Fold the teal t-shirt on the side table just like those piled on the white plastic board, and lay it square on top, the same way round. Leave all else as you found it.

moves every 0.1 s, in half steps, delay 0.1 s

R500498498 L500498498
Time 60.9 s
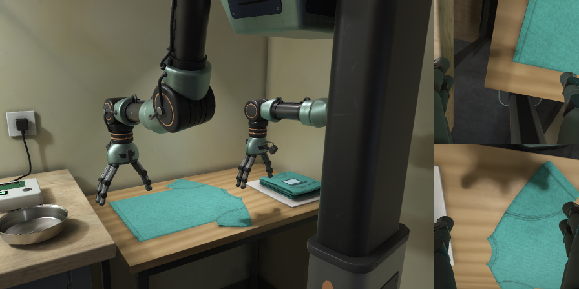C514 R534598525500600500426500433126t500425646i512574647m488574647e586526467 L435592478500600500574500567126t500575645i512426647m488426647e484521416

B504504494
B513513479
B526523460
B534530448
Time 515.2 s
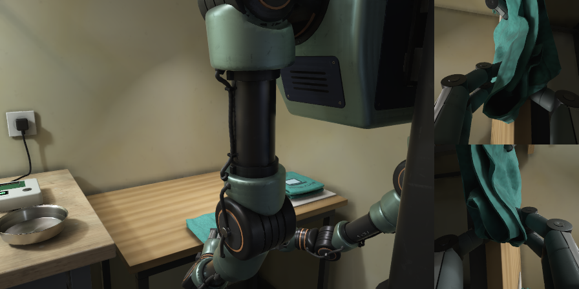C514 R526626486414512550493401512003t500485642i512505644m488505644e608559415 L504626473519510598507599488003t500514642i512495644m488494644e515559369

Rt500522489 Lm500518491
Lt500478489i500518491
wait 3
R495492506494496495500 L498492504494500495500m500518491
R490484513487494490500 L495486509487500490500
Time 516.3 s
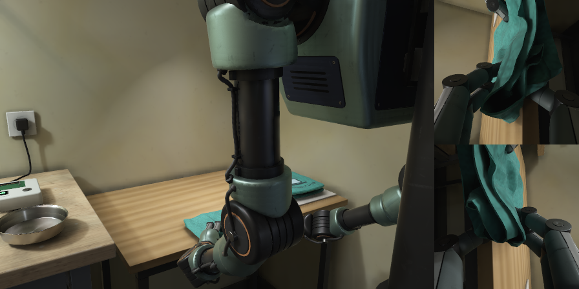C514 R524622490413526542483405525003t500485643i512505644m488504644e610558413 L502622476521521595517595475003t500515643i512495644m488495645e518559366

R490476519481494490500 L490478513481500486500
R490478517479494488500 L490478513481500486500t500477488
R490478517479494488500 L493478511482498484500
R490478517479494488500 L493478511482498484500m500518491
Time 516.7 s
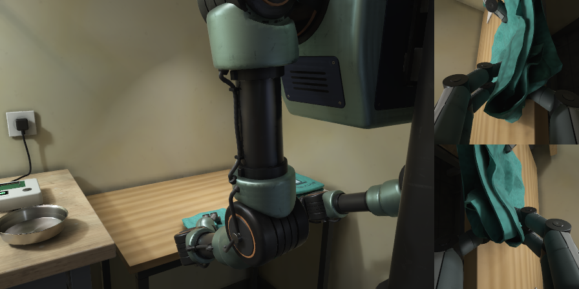C514 R521618494415539534474411537003t500485643i512505644m488504644e610559414 L500618479523532592526589463003t500515643i512495644m488495645e519559365

R490480515479494486500i500483492 L493478511482498484500
R490478515479494486500 L493478511482498484500
R490478515478494483500t500523488 L493478511480498484500
R490478515478494483500m500484492 L493478509480498484500
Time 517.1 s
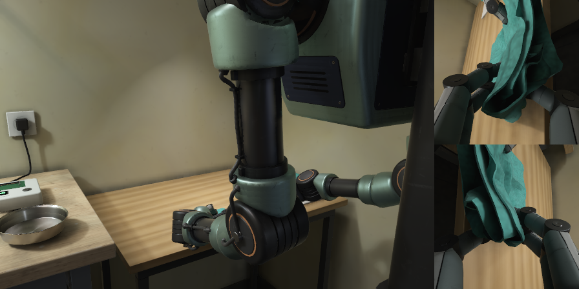C514 R519614497418552524463420548002t500485643i512504644m488504644e607559419 L498614481526541587536580452002t500515643i512495644m488496645e519559367

R490478515480496484500 L493476509480496482500i500518491
R490478513480496484500t500524488 L495478507480494482500
R491478511480496482500m500484492 L495478507480494482500
R493476511480494482500 L495478507480496482500
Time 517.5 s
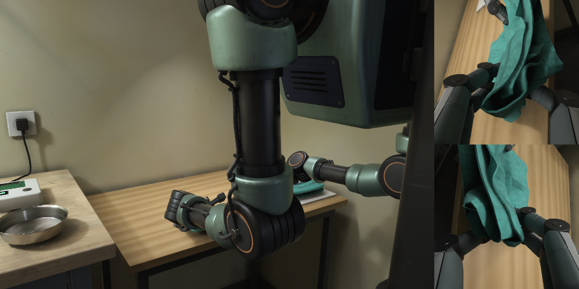C514 R517610500425564513453433557002t500484644i512504644m488503644e603559426 L497610483529549582548567443002t500515643i512496644m488496645e518559369

R493478511482494482500 L495480506482496482500t500476488
R493478511482496482500 L495480506482494482500
R491478509482496480500i500483491 L498480504480494482500
R493478507482496480500 L498478504480494482500
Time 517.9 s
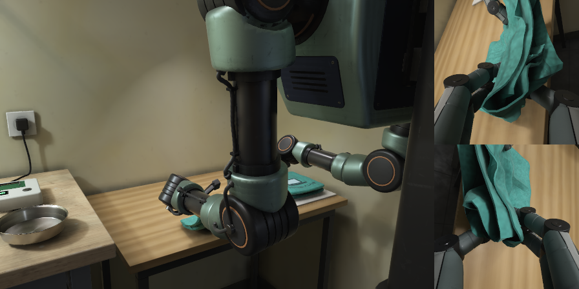C514 R516607502432574503444446563002t500484644i512504644m488503644e599559432 L496607485532555577556554438002t500515644i512496644m488496645e517559372

R493478507482496480500 L498480502480494484500m500518490
R493480507484494480500m500484492 L498480502482494484500
R493480505484494478500 L500480500482494482500
R494482503484494478500 L500480500482494482500
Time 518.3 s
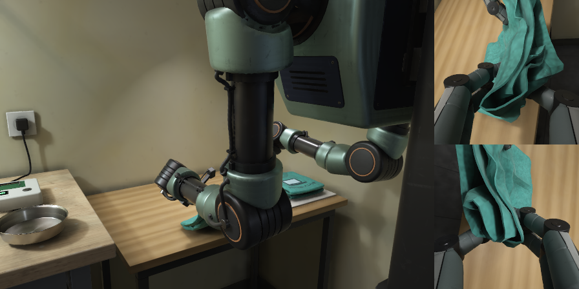C514 R514603503446583491434464566002t500484644i512504644m488503644e590555442 L496603485537561570566535434002t500515644i512496644m488496645e514558376

R494480503486496478500t500525487 L500482498482494484500
R496482504488496479500 L502484498482494484500
R496480502489494477500 L502482496482492484500
R496482502489494477500 L502482496482492484500
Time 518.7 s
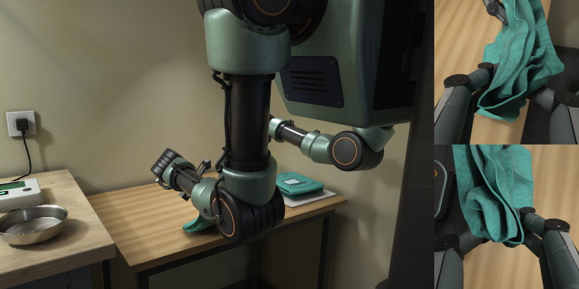C514 R514600504460590481427482566002t500484644i512503644m488503644e582551449 L496600485541565564573519434002t500515644i512496644m488496645e512558379

R496484500488494479500 L502484496482494484500
R496484498490494479500 L502482496482494484500
R498484498491494477500i500484492 L503484494482494484500
R498484498493494477500 L505484493483494486500
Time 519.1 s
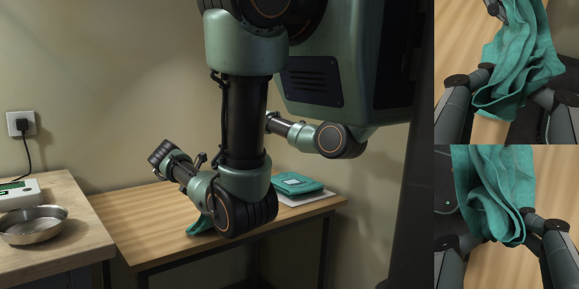C514 R513597504476593473423498564002t500484644i512503644m488503644e575545456 L496597484546568557577501436002t500515644i512496644m488496645e510557382

R498486496493492477500 L505486493483494486500
R498486496493492477500 L505486493483494486500
R500486496495492477500 L505486493483494486500
R501488494494492479500 L505488491483494486500
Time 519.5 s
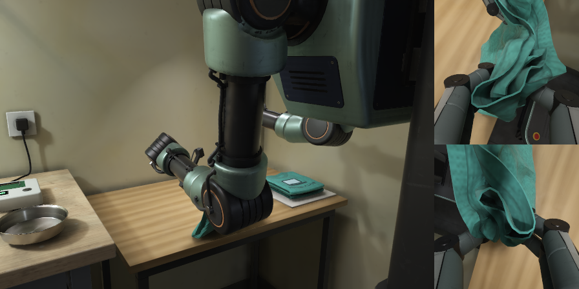C514 R513594504493594467421514559002t500484644i512503644m488503644e568538461 L497595483551569551579486440002t500515644i512496644m488496645e508557385

R499488492496492479500 L507488491485494486500
R501488492496492479500 L507488491485496486500
R501488492496492479500 L507488491485496488500
R501490492496492481500 L505490489485496488500
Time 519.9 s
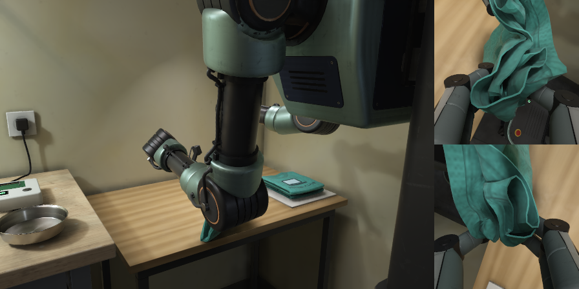C514 R513593502508593465421528554002t500484644i512503644m488502644e562531464 L498593481556570545579473445001t500515644i512497644m488496645e507556386

R501490492498492482500 L507490489487496488500
R503490492500492484500 L507492491489496489500
R503492494499494488500 L505492493493498493500
L502496496496500498500
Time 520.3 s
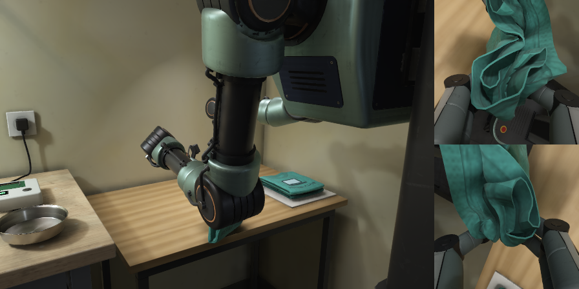C514 R513591501520591464422537550001t500484644i512503644m488502644e559526467 L499591480559569542578463450001t500515644i512497644m488496645e506556387

hold
L502498498
hold
hold
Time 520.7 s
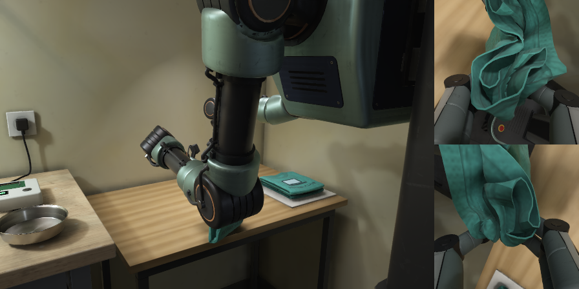C514 R513591501521591464422538550001t500484644i512503644m488502644e558524468 L499591479560569541578462450001t500515644i512497644m488496644e506556387

hold
R504498496
hold
hold
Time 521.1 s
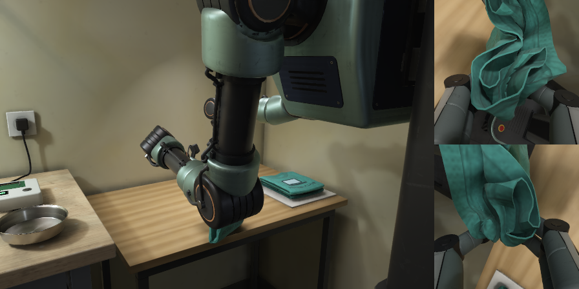C514 R514591501521591464422538550001t500484644i512503644m488502644e558524467 L499591479560569541578462450001t500515644i512497644m488496644e506556387

R502496498
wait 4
R502490496 L502492498
R502478496e500480502 L502478498e498482502
R502462498e500462504 L502462498e498464502
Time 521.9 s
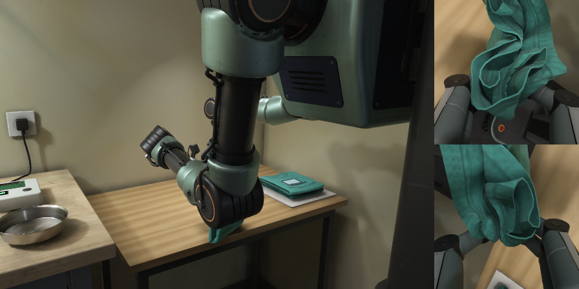C514 R514590501521591464422538550001t500484644i512503644m488502644e558524467 L499590479560569541578462450001t500515644i512497644m488496645e506555387

R502446498e500452504 L502448498e498454504
R504448496e500456502 L502448498e498456504
R504454496e500456502 L500452498e498458504
R502458498e500454504 L500458500e498458502
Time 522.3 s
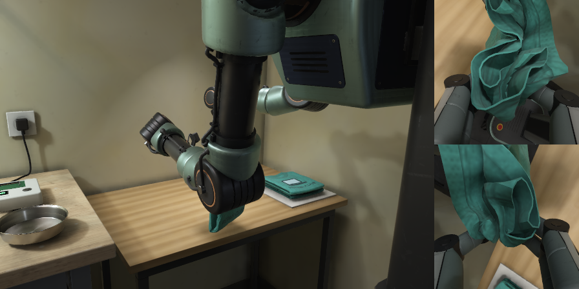C514 R514581501521591464422537550001t500484644i512503644m488502644e558516466 L500581479560569541578463450001t500515644i512497644m488496644e506547387

R502458498e499454506 L500460500e498458502
R502460498e500456504 L502462498e498458502
R502460498e500454504 L502460498e498458502
R502470496e499452508 L502468498e498458500
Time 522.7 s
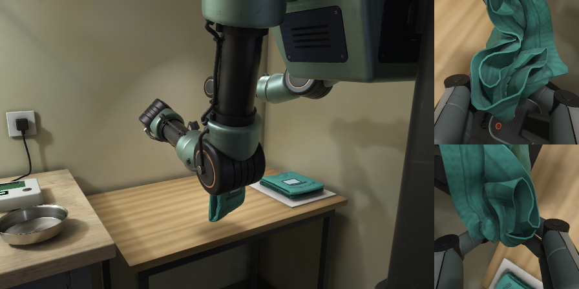C514 R513572501521591464422537550001t500484644i512503644m488502644e558507467 L499573479560569541578463450001t500515644i512497644m488496644e506538387

R504484496e499466508 Le498472502
hold
hold
hold
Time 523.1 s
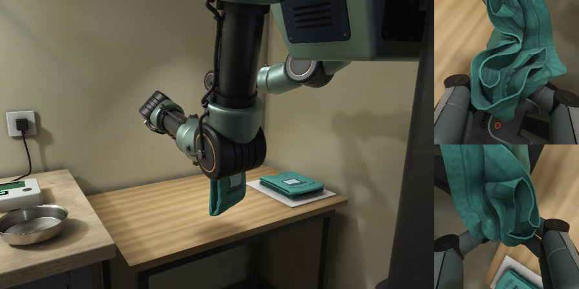C514 R514570501521591464422538550001t500484644i512503644m488502644e558504467 L499570479560569541578463450001t500515644i512497644m488496644e506535387

hold
hold
hold
hold
B502498497
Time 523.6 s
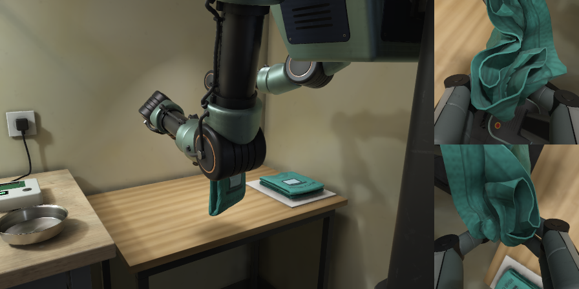C514 R514570501521591464422538550001t500484644i512503644m488502644e558504467 L499570479560569541578463450001t500515644i512497644m488496644e506535387

B508492488
B517483474
B526472459
B534463446
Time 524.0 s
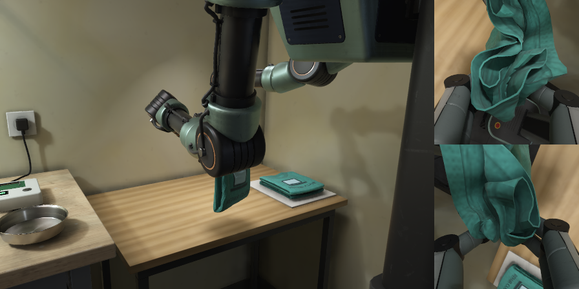C514 R523569511519591464425537555001t500484644i512503644m488502644e566503476 L507570490562568538574463445001t500515644i512497644m488496644e508535400

L509500511 B540456437
Li500517491 B543451430
B543450429
B543450428
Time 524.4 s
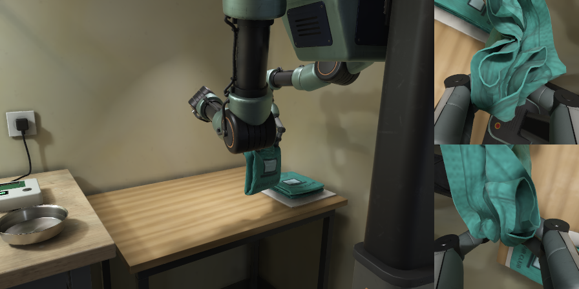C514 R558571544511591460437538568001t500484644i512503644m488502644e592504499 L539570527568569524563462432001t500515644i512497644m488497644e521535435

B541454433
B536460440
B529467451
Ri500484492 B521477466
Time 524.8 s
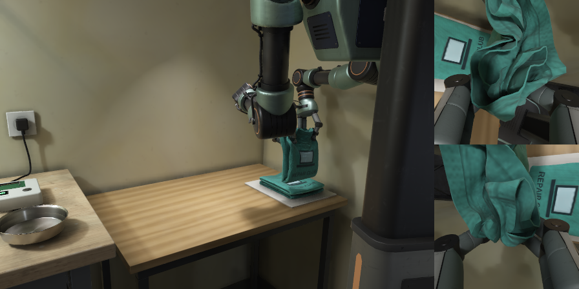C514 R594570565504591458449538578001t500484644i512503644m488503644e620504514 L572570551571569512550462422001t500515644i512497644m488497644e539535463

B513487480
Rm500484492
R491494491
hold
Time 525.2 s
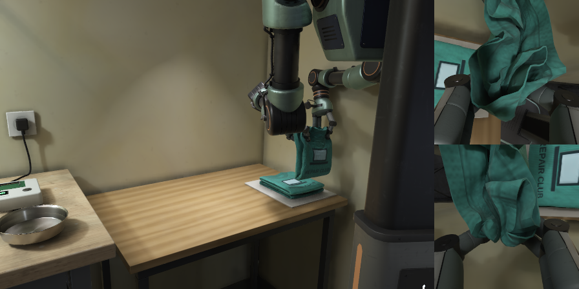C514 R601570568503591458452538579001t500484644i512503644m488502644e625504517 L579570554572569510547463420001t500515644i512497644m488497644e543535468

hold
hold
hold
hold
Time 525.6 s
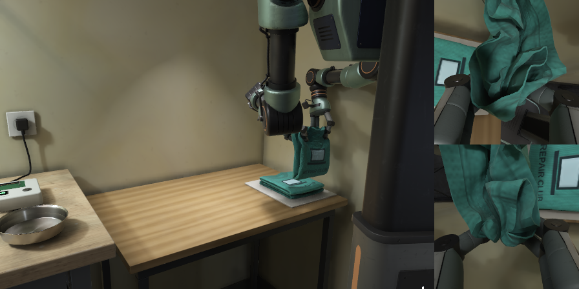C514 R601570568503591459452538579001t500484644i512503644m488502644e625503517 L578570555572569510547462420001t500515644i512497644m488497644e542535469

hold
hold
hold
hold
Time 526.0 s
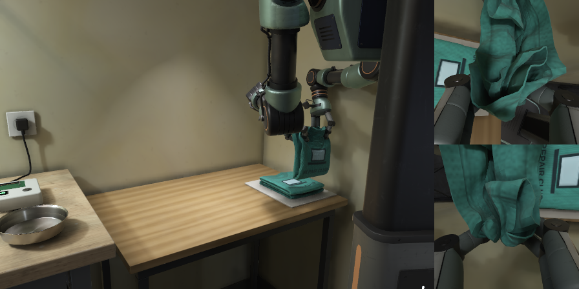C514 R601570567503591459452538579001t500484644i512503644m488502644e625503517 L578570554572569510547463420001t500515644i512497644m488497644e543535469

hold
hold
hold
hold
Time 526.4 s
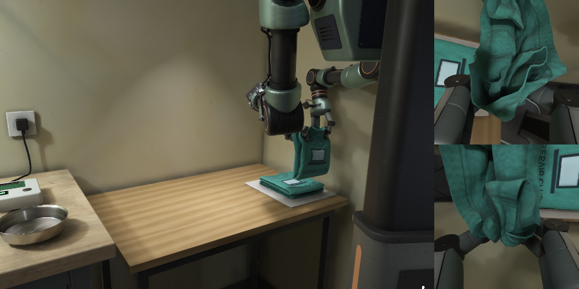C514 R601570568503591459452538579001t500484644i512503644m488502644e625503517 L578570555572569510547462420001t500515644i512497644m488497644e542535469

hold
hold
hold
hold
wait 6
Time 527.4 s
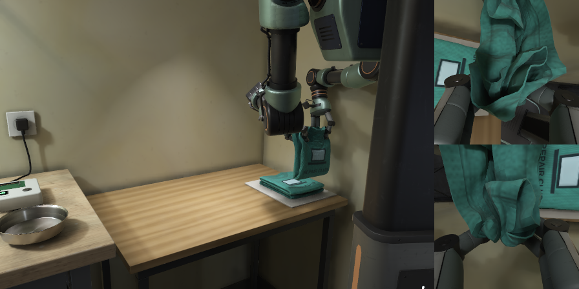C514 R601570568503591459452538579001t500484644i512503644m488502644e625503517 L578570554572569510547462420001t500515644i512497644m488497644e542535469

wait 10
R500498500 L500498500
R498498502 L498498504
R498496504502500500500 L495498507502500500500
R498496504 L495498507
R496496504502500502500 L495498506502500502500
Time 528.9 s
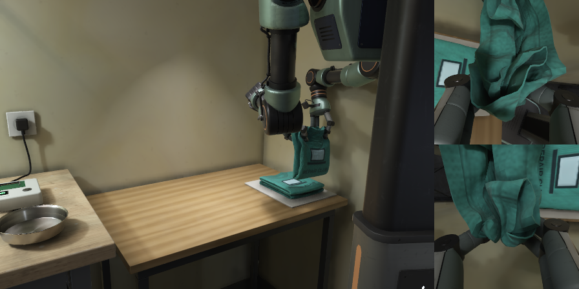C514 R600570569503591459452537580001t500484644i512503644m488502644e625502519 L578570555572569510547463420001t500515644i512497644m488497644e542535470

R498498504 L496498504502500502500
R500498500
R500496498502500500500
hold
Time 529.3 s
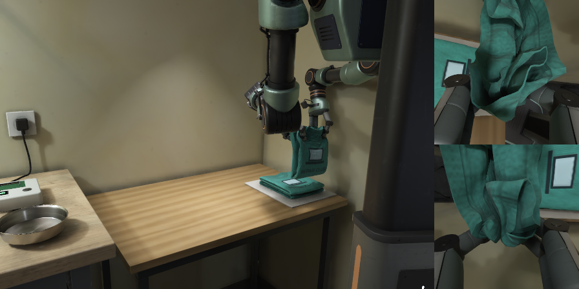C514 R599570570502591460452536580001t500484644i512503644m488502644e625500520 L577570557571570511548464420001t500515644i512497644m488497644e541535471

L500496498
hold
R502498496
hold
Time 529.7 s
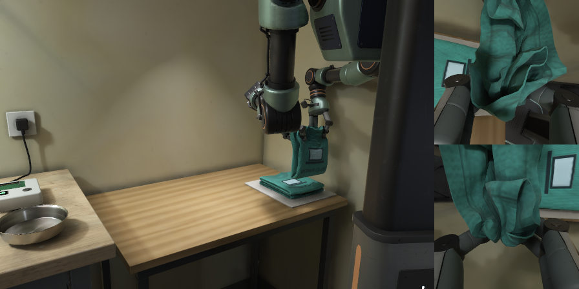C514 R599570570502592460452536580001t500484644i512503644m488502644e625500520 L577570557571570511548464420001t500515644i512497644m488497644e541535471

R502500496 L500500498
R502510496e501506506 L500512498e500512504
R502526496e502524504 L500528496e500530504
R502542496e501536506 L500544496e500542502
R500548496e501534508 L500548498e500544504
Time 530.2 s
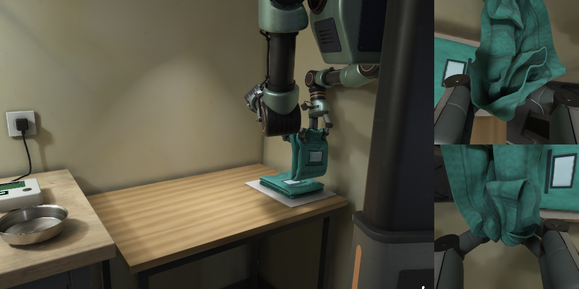C514 R599574570502592460452536580001t500484644i512503644m488502644e625505520 L577574557571570511548464420001t500515644i512497644m488497644e541540471

R500546496e501532508 L502546498e500542504
R500536496e500538504 L500536498e500542504
R502518496e500534500 L500520498e500532504
hold
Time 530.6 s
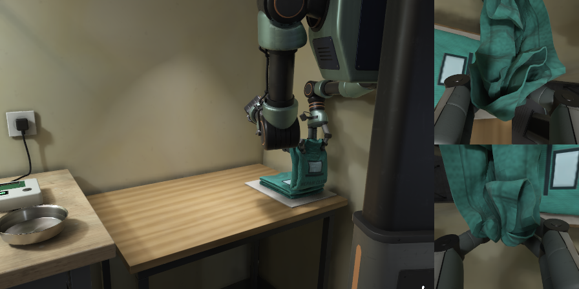C514 R599583570502592460452536580001t500484644i512503644m488502644e625513520 L577583557571570511548464420001t500515644i512497644m488497644e541548471

hold
hold
hold
hold
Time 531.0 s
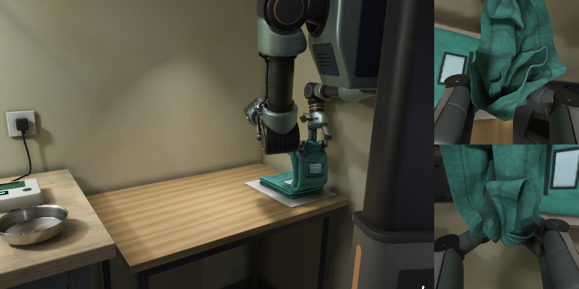C514 R599584570502592460452536580001t500484644i512503644m488502644e625514520 L577584557571570511548464420001t500515644i512497644m488497644e541548471

hold
B505503500
B515509500
B526516500
L495502506 B530519500
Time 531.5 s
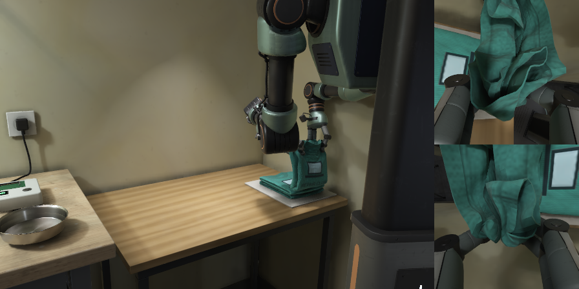C514 R598583572502592461452535580001t500484644i512503644m488502644e622513525 L575583559571570511548465420001t500515644i512497644m488497644e538548476

B526517500
hold
hold
hold
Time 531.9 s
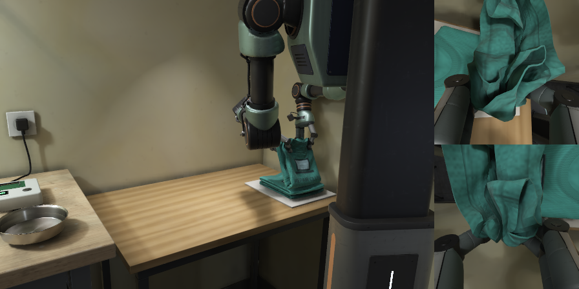C514 R589585584503591459452537580001t500484644i512503644m488502644e616514531 L567585571571569510548463420001t500515644i512497644m488497644e532548483

hold
hold
hold
hold
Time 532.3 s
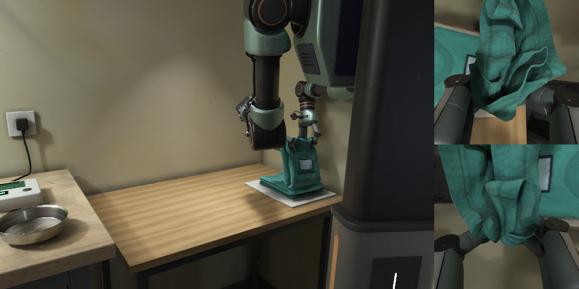C514 R592583580502592460452535580001t500484644i512503644m488502644e617513531 L570583567571570511548464420001t500515644i512497644m488497644e533548482

hold
hold
hold
hold
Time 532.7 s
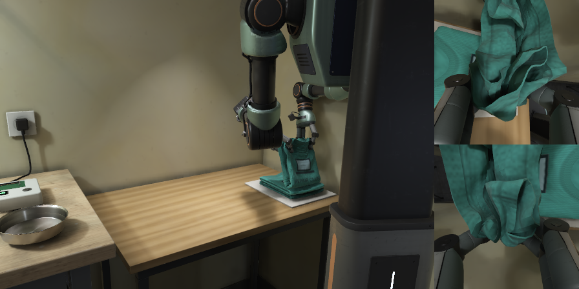C514 R591584581502592460452536580001t500484644i512503644m488502644e617514531 L568584568571569511548464420001t500515644i512497644m488497644e533548482

hold
hold
hold
hold
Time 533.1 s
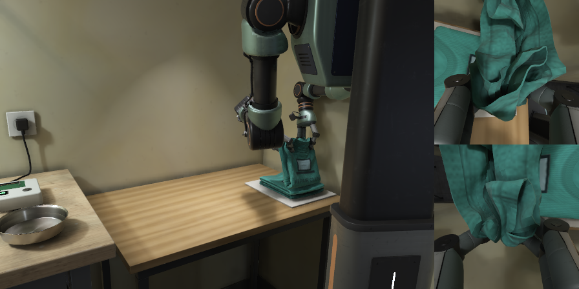C514 R591584581502592460452536580001t500484644i512503644m488502644e617514531 L569584568571570511548464420001t500515644i512497644m488497644e533548482

hold
hold
R502502496e502500504 L500504498
R500516496e502512504 L500518500e500518504
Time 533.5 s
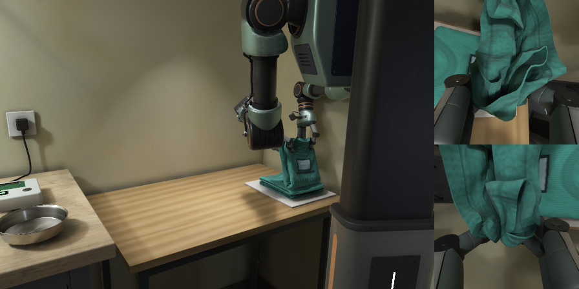C514 R591584581502592460452536580001t500484644i512503644m488502644e617514531 L569584568571570511548464420001t500515644i512497644m488497644e533549482

R502532496e502528504 L500532500e500532504
R500536496e502536504 L500536498e500540504
R502530496e502530504 L500530498e500536504
R500516496e502516504 L500516498e500520504
